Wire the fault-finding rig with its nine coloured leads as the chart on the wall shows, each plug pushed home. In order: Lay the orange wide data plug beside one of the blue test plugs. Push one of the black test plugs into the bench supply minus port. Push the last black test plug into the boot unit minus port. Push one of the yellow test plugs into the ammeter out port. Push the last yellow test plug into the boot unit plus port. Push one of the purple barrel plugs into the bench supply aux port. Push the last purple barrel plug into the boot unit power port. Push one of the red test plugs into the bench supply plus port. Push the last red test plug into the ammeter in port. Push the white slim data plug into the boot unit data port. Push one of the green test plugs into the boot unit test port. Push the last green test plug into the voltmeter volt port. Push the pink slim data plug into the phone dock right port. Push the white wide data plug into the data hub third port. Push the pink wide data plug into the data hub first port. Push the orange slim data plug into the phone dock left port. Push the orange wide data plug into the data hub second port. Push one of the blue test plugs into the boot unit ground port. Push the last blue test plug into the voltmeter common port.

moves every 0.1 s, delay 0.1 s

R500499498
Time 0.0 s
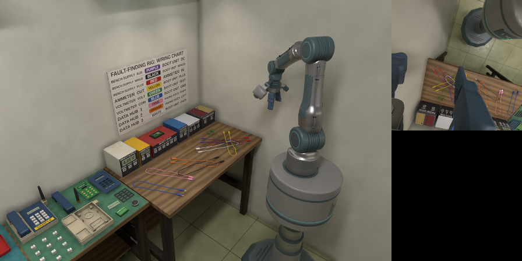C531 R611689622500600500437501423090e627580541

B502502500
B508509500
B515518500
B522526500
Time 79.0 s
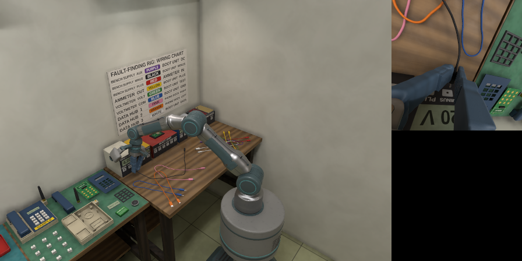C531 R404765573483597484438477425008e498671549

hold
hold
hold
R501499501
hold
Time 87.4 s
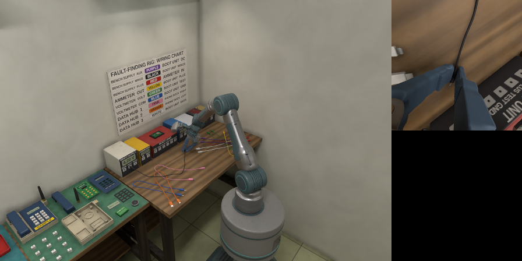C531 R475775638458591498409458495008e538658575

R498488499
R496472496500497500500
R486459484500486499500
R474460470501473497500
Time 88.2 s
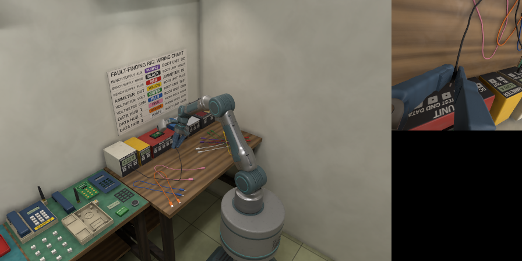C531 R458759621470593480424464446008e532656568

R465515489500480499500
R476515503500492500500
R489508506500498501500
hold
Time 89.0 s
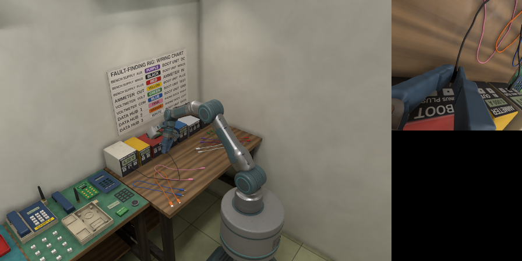C531 R444765618478594474439466428008e519666572

hold
R499498500
R497498502
R496498503
R496499503
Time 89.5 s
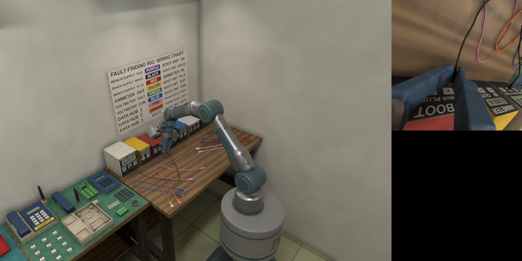C531 R443765619478594474439466428008e518668573

R497499502
R497499502
R497498502
R496498503
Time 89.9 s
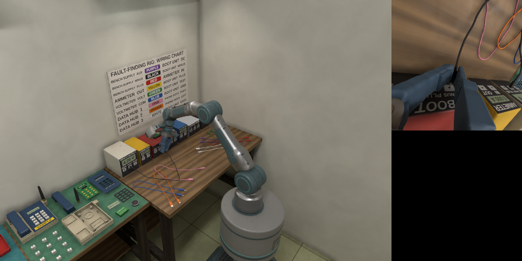C531 R442765621478594474439466428008e517669574

R496499503
R495500503
R495499504
R494498504501500501500
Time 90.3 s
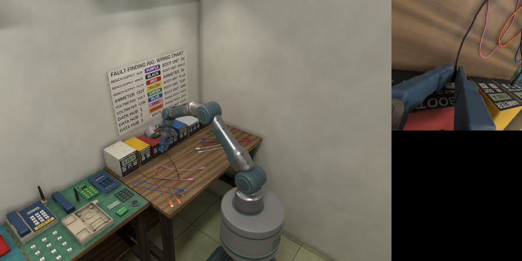C531 R440765622478594474439466428008e516671575

R494499504501500501495
R494499504500500501493
R495500503
hold
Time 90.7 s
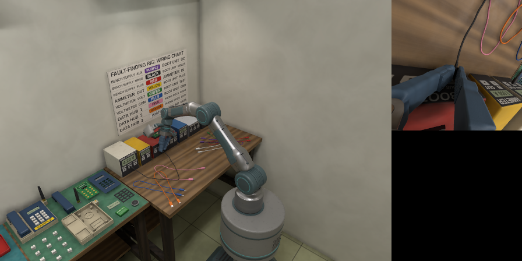C531 R439764623478594474439466428005e515672576

R500499499500500500500
R499500499
hold
R499500499
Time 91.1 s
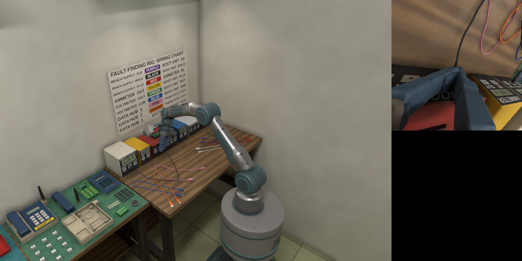C531 R439764623477594474439465429000e515672576

hold
hold
R500499499
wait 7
R501499499500500500524
hold
hold
hold
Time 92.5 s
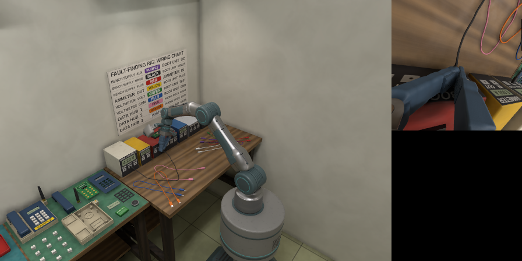C531 R439764623477594474439465428002e515672576

hold
hold
hold
R500499498
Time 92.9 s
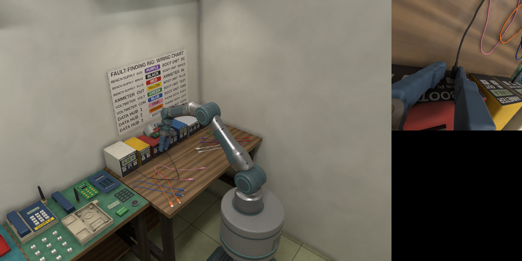C531 R439764623477594474439465428024e515672576

R500499496501500500500
hold
R501499498
hold
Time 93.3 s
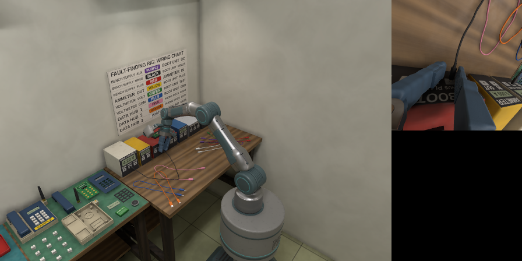C531 R439765622478594474439466428024e515671575

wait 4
R501498499
hold
hold
hold
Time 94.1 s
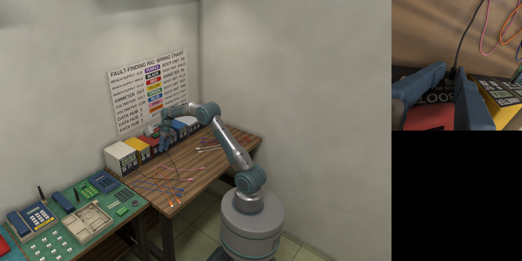C531 R439765622477594474439466428024e515671575

R502503497
R503506495
R503508493
R503507494500500500492
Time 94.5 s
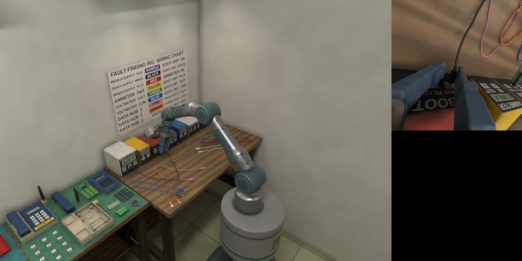C531 R440767621477594474439466428024e516671575

R503505496
R502501499
hold
R501499500500500500484
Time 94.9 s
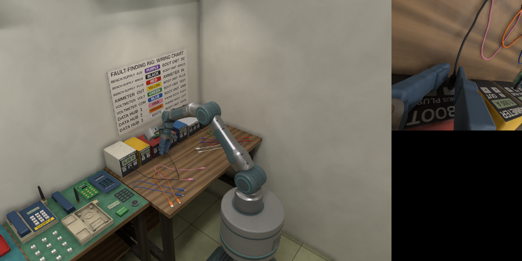C531 R440769620477594474439466428016e516670575

hold
hold
hold
hold
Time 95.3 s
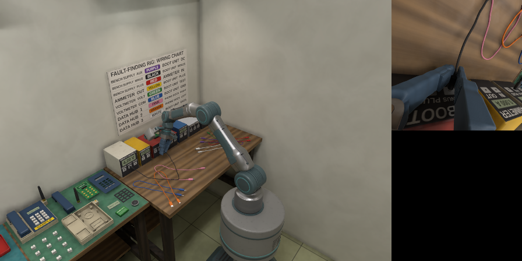C531 R440769620477594474439466428006e516670575

hold
hold
R501497500
R501495500
R501493501
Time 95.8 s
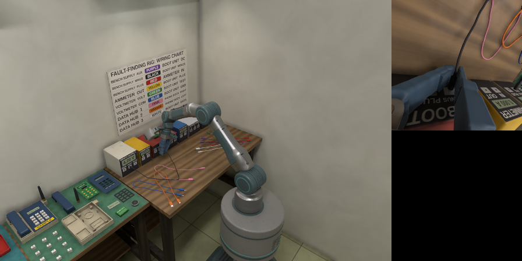C531 R440769620478594474439466428006e516671575

R500492501
R499492502
R497493503
R495493504501500501500
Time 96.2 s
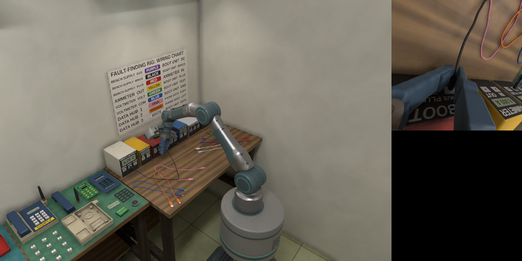C531 R440768620478594473439466429006e516671575

R493493506
R491494508
R500500500500500500500
hold
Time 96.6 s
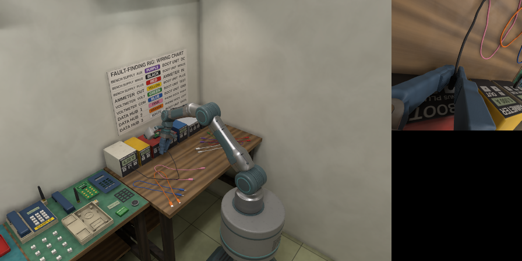C531 R440768621479594473438466429006e515672576

hold
hold
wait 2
R501498499500500500514
R501498499500500500513
